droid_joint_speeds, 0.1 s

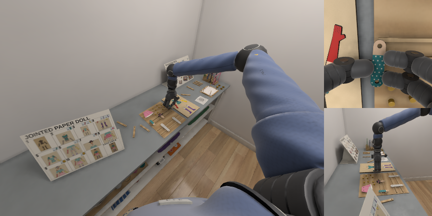R joints 96 36 -115 87 -68 5 25, 844 -267 34, 0 0 -100, -45 89 0, 11, tips 0 -17 158, 15 16 160, -15 16 160. Torso joints 714. Base. Camera 137 -24 730, 70 -16 -69, -22 -97 0

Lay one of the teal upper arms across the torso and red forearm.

[-0.07, -0.16, 0.00, -0.72, -0.07, 0.22, 0.27, 1.00, 0.000, 0.000, 0.000, 0.000, 0.000, 0.000, 0.000, 0.000, 0.000, -0.005, 0.000, 0.000, 0.00]
